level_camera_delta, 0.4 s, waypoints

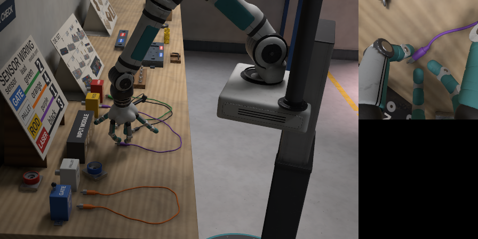R -140 856 1508, 3 98 20, -14 21 -97, 30, tips 0 -23 146, 110 -35 132, 13 19 147, -13 19 146, -113 -37 129. Base. Camera 902, 3 46 89, 100 -7 0

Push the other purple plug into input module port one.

R498528499500499501499t500500501i504499496m500499500r500500500l500501500 B500500500
